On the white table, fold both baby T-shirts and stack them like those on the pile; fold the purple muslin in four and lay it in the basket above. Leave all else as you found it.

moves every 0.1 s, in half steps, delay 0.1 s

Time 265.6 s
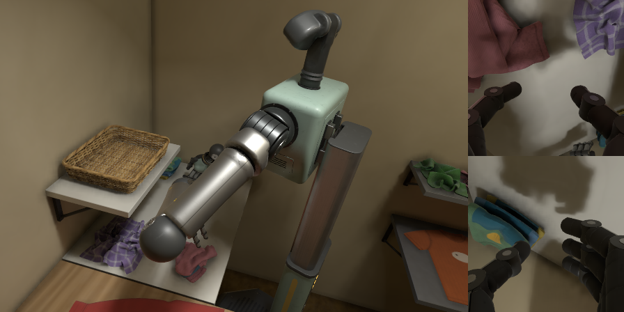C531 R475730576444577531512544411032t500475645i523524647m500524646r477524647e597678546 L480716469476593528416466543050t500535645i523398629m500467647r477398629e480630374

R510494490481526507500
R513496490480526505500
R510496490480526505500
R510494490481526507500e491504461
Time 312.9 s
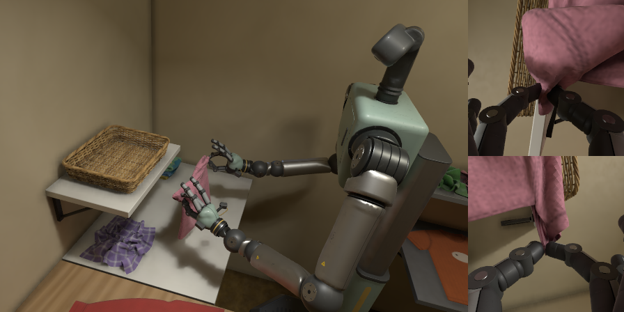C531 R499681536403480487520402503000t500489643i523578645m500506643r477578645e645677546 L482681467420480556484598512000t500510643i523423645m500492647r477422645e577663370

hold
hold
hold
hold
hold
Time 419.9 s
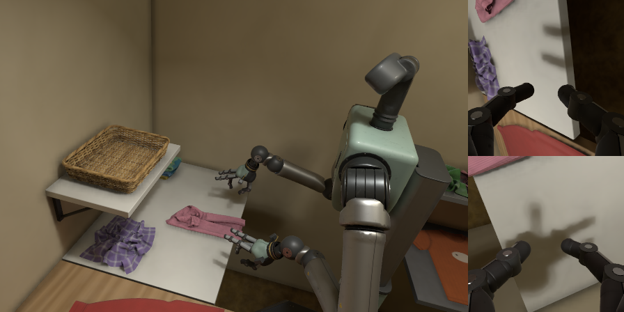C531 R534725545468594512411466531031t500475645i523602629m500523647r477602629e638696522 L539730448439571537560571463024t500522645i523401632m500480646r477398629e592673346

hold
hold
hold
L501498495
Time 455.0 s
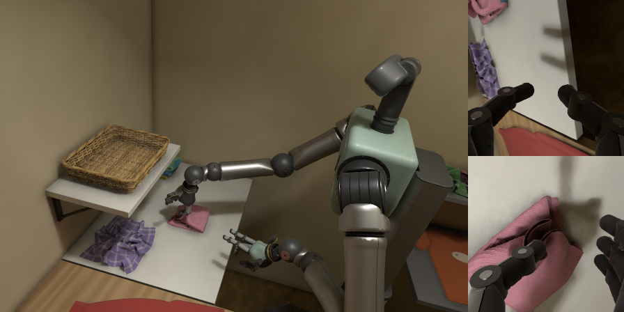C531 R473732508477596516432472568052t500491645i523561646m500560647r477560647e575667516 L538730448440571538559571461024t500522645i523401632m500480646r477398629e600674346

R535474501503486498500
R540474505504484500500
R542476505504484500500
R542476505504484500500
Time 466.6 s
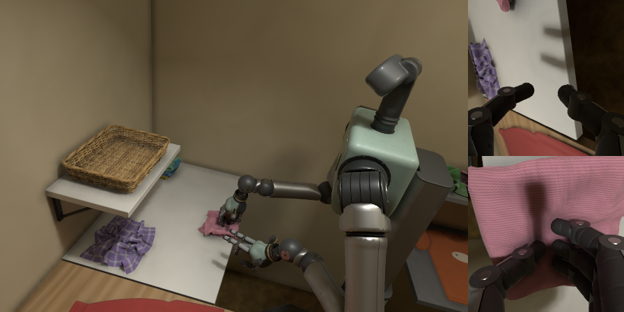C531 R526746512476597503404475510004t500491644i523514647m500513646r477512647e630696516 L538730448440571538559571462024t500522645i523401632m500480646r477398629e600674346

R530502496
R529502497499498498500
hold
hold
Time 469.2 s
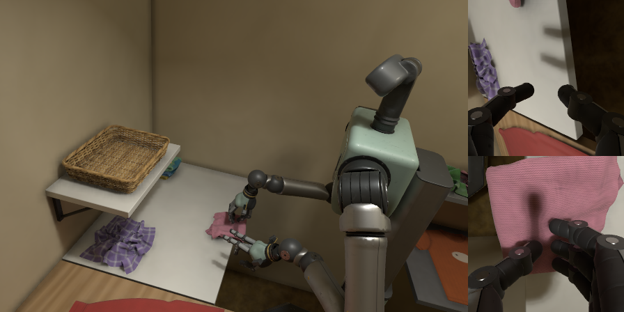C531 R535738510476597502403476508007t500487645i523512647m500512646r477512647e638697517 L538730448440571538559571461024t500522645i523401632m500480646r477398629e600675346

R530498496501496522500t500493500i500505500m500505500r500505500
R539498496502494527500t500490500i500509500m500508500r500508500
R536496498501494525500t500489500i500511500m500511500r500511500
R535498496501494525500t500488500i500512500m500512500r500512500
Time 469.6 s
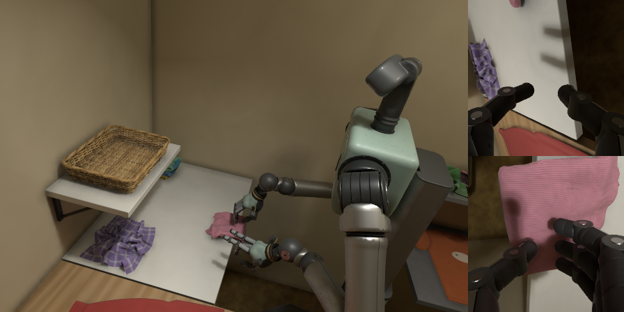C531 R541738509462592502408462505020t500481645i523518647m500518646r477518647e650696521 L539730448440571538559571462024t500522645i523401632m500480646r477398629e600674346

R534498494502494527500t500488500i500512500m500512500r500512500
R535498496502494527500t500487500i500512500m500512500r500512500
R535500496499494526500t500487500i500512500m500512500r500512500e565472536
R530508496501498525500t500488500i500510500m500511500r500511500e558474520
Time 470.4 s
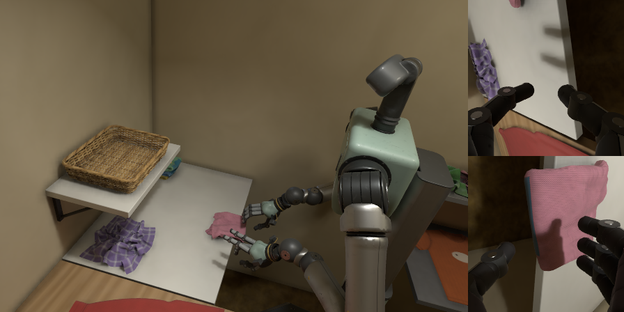C531 R552741508431573502427431501065t500458645i523540647m500540646r477540647e675686535 L538730448440571538559571461024t500522645i523401632m500480646r477398629e600674346

R521524500501504522500e530486492
R521522497501504522500
R521520497501504522500
R520522498501504522500
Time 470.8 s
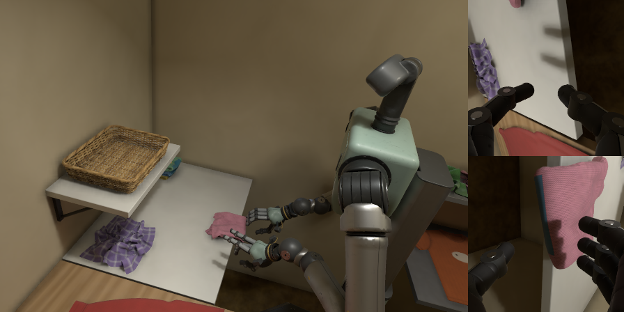C531 R556745507421561505440420503065t500457645i523541647m500541646r477540647e682683533 L539730448440571538559571461024t500522645i523401632m500480646r477398629e600674346

R518522499501504522500
R512512500
R504504500499502505500
hold
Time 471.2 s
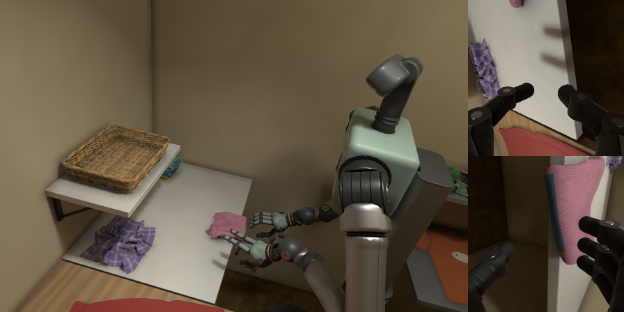C531 R559749507414550507450414504065t500457645i523541647m500541646r477540647e685682531 L539730448440571538559571461024t500522645i523401632m500480646r477398629e600674346

R502500499500500500500
R497498499t500498500i500502500m500502500r500502500
R487498501t500496500i500504500m500504500r500505500
R473498502i500504500m500504500r500504500
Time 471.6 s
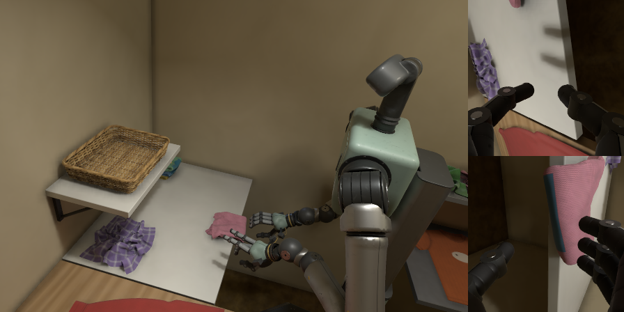C531 R558749507414550507450413504067t500457645i523541647m500541646r477541647e685682531 L539730448440571538559571461024t500522645i523401632m500480646r477398629e600674346

R467498503
R465500504
R468500505
R467498503
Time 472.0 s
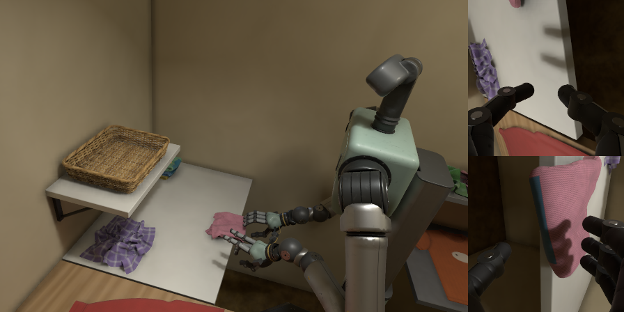C531 R551749508414550507450413504073t500454645i523545647m500544646r477544647e680685530 L538730448440571538559571461024t500522645i523401632m500480646r477398629e600674346

R467498503
R467498503
R467500503
R467498503
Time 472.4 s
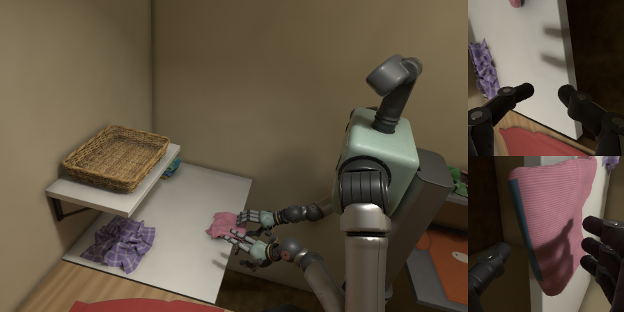C531 R544748508414550507450413504073t500454645i523545647m500544646r477544647e675688529 L538730448440571538559571461024t500522645i523401632m500480646r477398629e600674346

R467498503
R470500504
R481498504
R494498501
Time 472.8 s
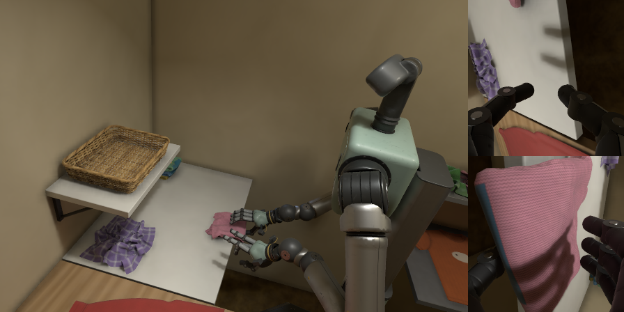C531 R537748509414550507450413504073t500454645i523545647m500544646r477544647e669690528 L538730448440571538559571461024t500522645i523401632m500480646r477398629e600674346

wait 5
R502500499
hold
hold
hold
R503498501502500499500t500503500i500497500m500496500r500497500
R505496501t500506500i500493500m500493500r500493500
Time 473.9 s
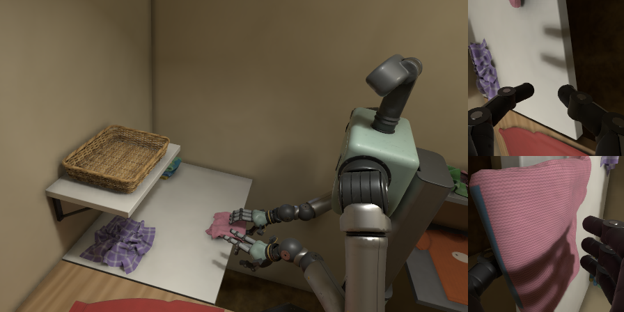C531 R537749509414550507450413504073t500454645i523545647m500544646r477544647e668691528 L538730448440571538559571461024t500522645i523401632m500480646r477398629e600674346

R505494501t500510500i500490500m500490500r500490500
R505496501t500511500i500489500m500489500r500488500
R505496501t500511500i500488500m500488500r500488500
Rt500512500i500488500m500488500r500488500
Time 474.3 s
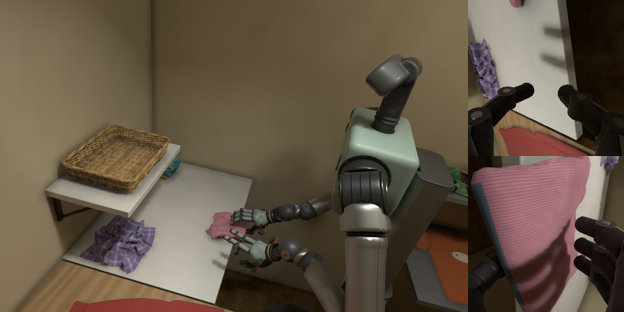C531 R537748509414550508450414504056t500462645i523536647m500535646r477535647e669690528 L538730448440571538559571461024t500522645i523401632m500480646r477398629e600674346

R504498500t500512500i500488500m500488500r500488500
R504500500t500500499i500488500m500488500r500488500
R504500500i500488500m500488500r500488500
R503502501t500500499m500492500r500492500
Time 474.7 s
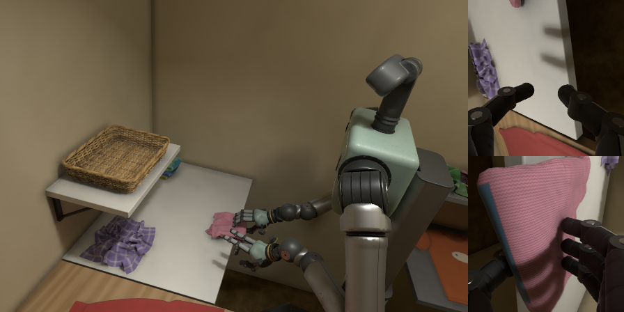C531 R538748509414551508450414504032t500471646i523522647m500521647r477521647e670690528 L538730448440571538559571461024t500522645i523401632m500480646r477398629e600674346

R504504500t500510498i500500499m500500499r500500499
R504504500t500513498i500501499m500502499r500501499
R504504500t500512498i500500499m500501499r500500499
R504504500t500508499i500498499r500498499
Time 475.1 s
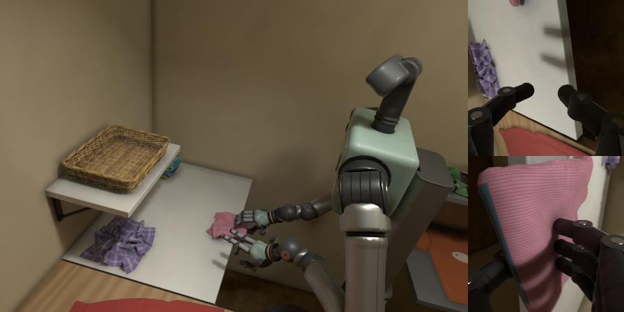C531 R539749509414550508450414504023t500475644i523517646m500516646r477516646e670690528 L538730448440571538559571461024t500522645i523401632m500480646r477398629e600674346

R504504500t500506499i500497499m500498500r500497499
R504504500t500502500i500498500m500499500r500498500
R504506500i500498500m500499500
R504506500t500501500i500498500m500498500r500498500
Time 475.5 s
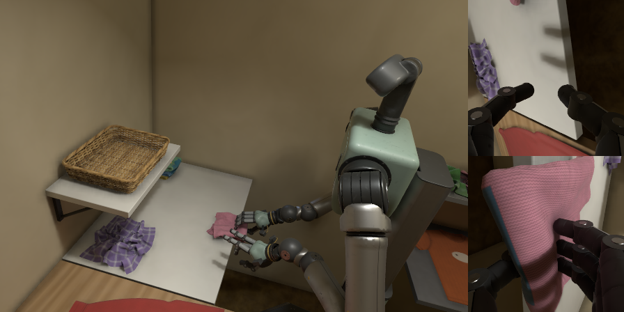C531 R539749509414550508450414504015t500482643i523516646m500516646r477515646e670690528 L538730448440571538559571461024t500522645i523401632m500480646r477398629e600674346

R504506500t500503500i500497499r500497499
R505506501t500504499i500496499m500497499
R507506500t500504499i500495499m500497499r500496499
R507506500t500505499i500494499m500496499r500495499
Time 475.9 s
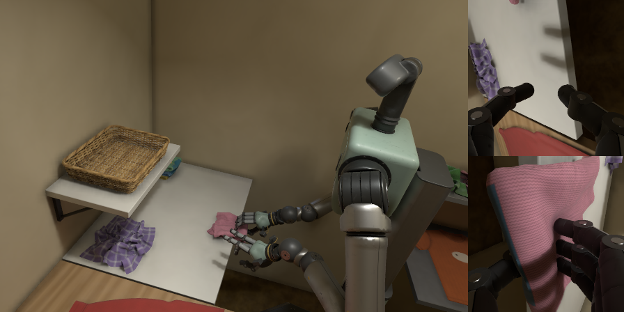C531 R540751509414550508450414504013t500484643i523516646m500515646r477515646e671690528 L538730448440571538559571461024t500522645i523401632m500480646r477398629e600674346

R504508500t500505499i500494498m500496499
R504508500t500505499i500493498m500495499r500495499
R504508500t500506498i500492498m500494499r500494498
Rt500506497i500491497m500493498r500493498
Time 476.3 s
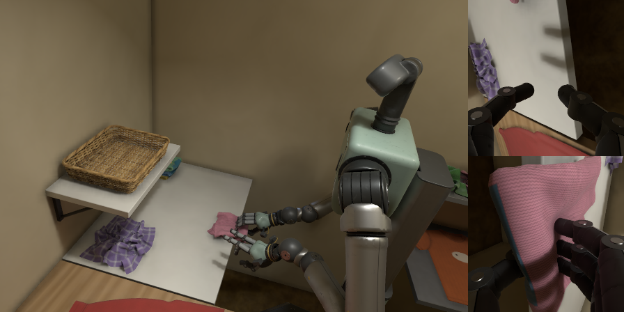C531 R541751509414550508450413504010t500487643i523516647m500514646r477514646e671690528 L539730448440571538559571461024t500522645i523401632m500480646r477398629e600674346

Rt500507497i500490497m500492498r500492498
Rt500508497i500489497
Rm500492497r500491497
Rm500491497
Rt500507497
Ri500489496
R504506500
R504498500e499490505 L501488502e500490500
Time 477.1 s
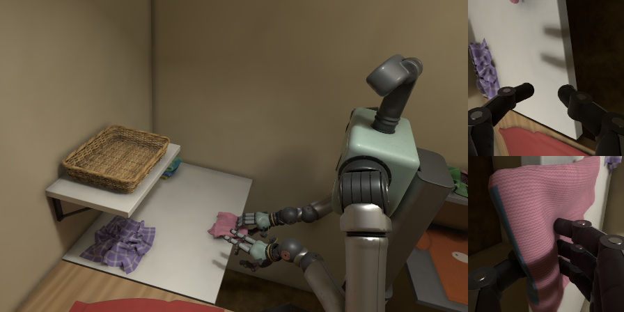C531 R541751509413549508451413504007t500489642i523515647m500514646r477513646e671690528 L539730448440571538559571462024t500522645i523401632m500480646r477398629e600674346

R505482501e499474505 L501472502e500474500
R504464502e499460503 L500458500e500460500
R501452502t500507497i500493498r500494498e501456502 L502450499e502456499
R500448500e501458502 L503448501e502458499
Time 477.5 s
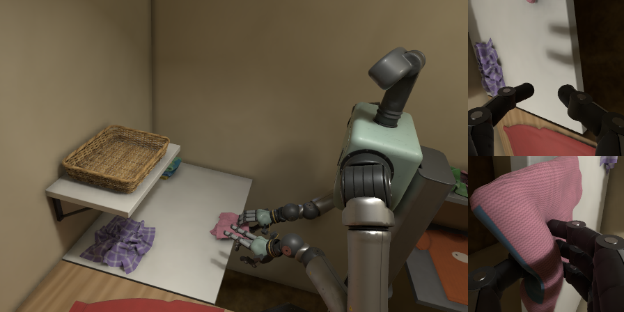C531 R541746509414550508450414504006t500489642i523509645m500513646r477508645e671685528 L538724448440571538559571461024t500522645i523401632m500480646r477398629e600670346

R502454499t500508497m500491497e502458499 L503454501e500460500
R502468499e497460499 L500468500e498460501
R500484500e496474498 L500486500e498474501
hold
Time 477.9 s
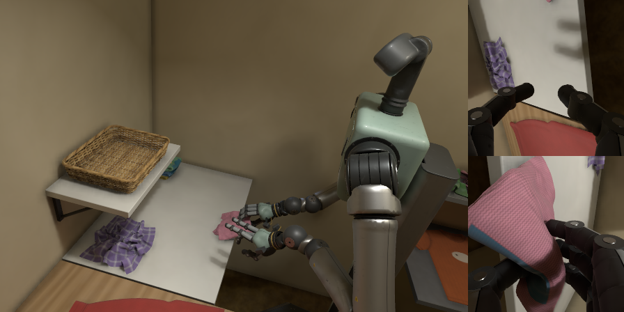C531 R541737509414550508450414504006t500489642i523508645m500513647r477507644e671676528 L538715448440571538559571461024t500522645i523401632m500480646r477398629e600661346

R501500502i500495498
Rr500496499
hold
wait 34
R497478502499500494500
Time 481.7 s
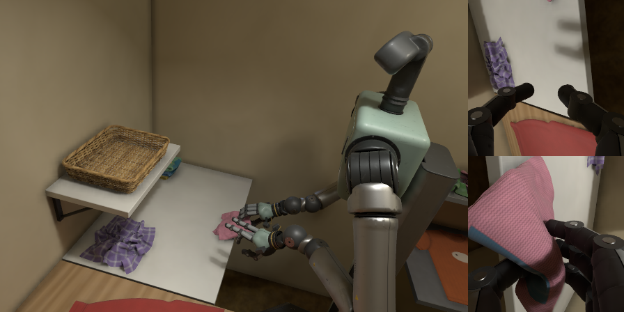C531 R541737509414550508450414504006t500489642i523508645m500513647r477506645e671675528 L538715448440571538559571461024t500522645i523401632m500480646r477398629e599660346

R490456503498500485500
R487446505499500482500
R487448505499500482500
R487450505496500481500t500509497
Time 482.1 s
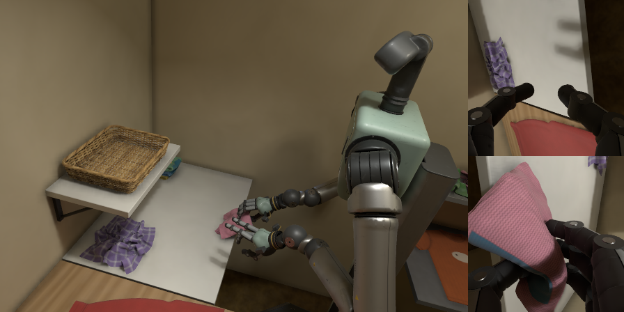C531 R539730510419558507443418504006t500489642i523508645m500513647r477506645e670675529 L538715448440571538559571461024t500522645i523401632m500480646r477398629e599659346

R487450505496500481500
R482454508497500483500m500490497
R475458512500500484500t500509496
R471460514500500484500i500495499r500496499
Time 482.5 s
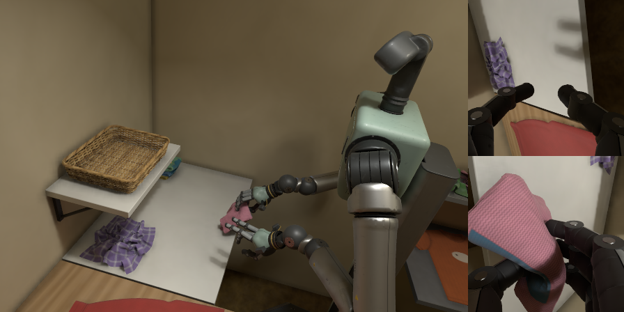C531 R536720511427568506432427506006t500489643i523508645m500513647r477506645e666676530 L538715448440571538559571461024t500522645i523401632m500480646r477398629e599660346

R470462513498500485500
R471460514497500483500
R473458513497500483500t500509496
R473460513498500485500t500508497r500497499
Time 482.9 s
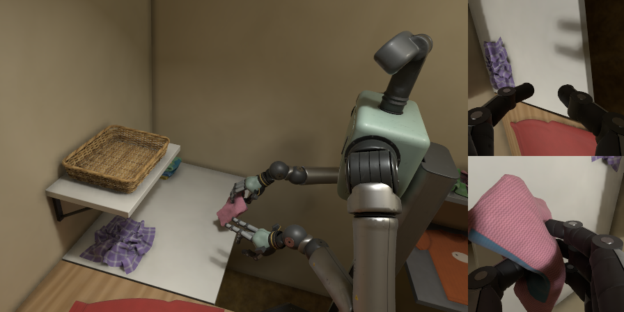C531 R530712514436577505424436507006t500489643i523507646m500512647r477505645e655679529 L538715448440571538559571461024t500522645i523401632m500480646r477398629e599660346

R475462512499500487500m500491497r500498499
R486478508499500491500t500507497i500497499
R498492504500500496500t500507497m500492497
Rt500506498m500493498r500499500
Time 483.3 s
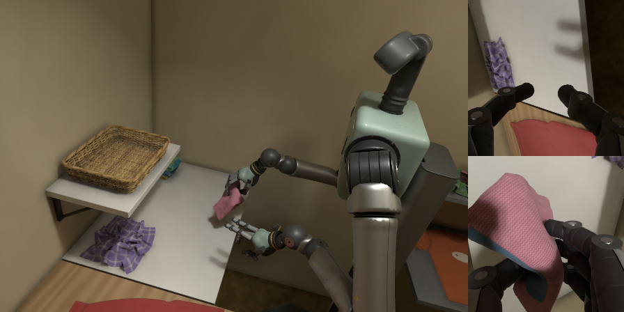C531 R525705516444583504418443507006t500488643i523507646m500512647r477505645e645681522 L538715448440571538559571461024t500522645i523401632m500480646r477398629e599660346

Ri500498499
R503498501t500505498
hold
Rt500504499m500494498
